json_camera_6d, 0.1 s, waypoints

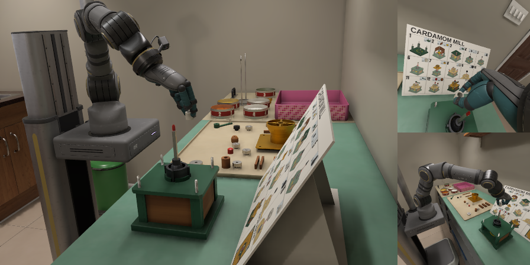R -21 -44 724, 35 80 49, 61 20 -77, 5, tips 14 27 105, 13 51 105, 5 37 56. Base. Camera 1203, -6 -96 -29
{"arm": {"position": [-0.021, -0.044, 0.724], "rotation": [0.714, -0.567, 0.411, 0.605, 0.204, -0.769], "gripper": 0.005, "thumb": [0.014, 0.027, 0.105], "index": [0.013, 0.051, 0.105], "middle": [0.005, 0.037, 0.056]}, "base": [0.000, 0.000, 0.000]}

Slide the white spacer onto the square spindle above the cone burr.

{"arm": {"position": [-0.050, -0.032, 0.689], "rotation": [0.747, -0.550, 0.373, 0.558, 0.212, -0.803], "gripper": 0.000, "thumb": [0.014, 0.032, 0.103], "index": [0.014, 0.046, 0.104], "middle": [0.005, 0.037, 0.056]}, "base": [0.000, -0.001, -0.001]}
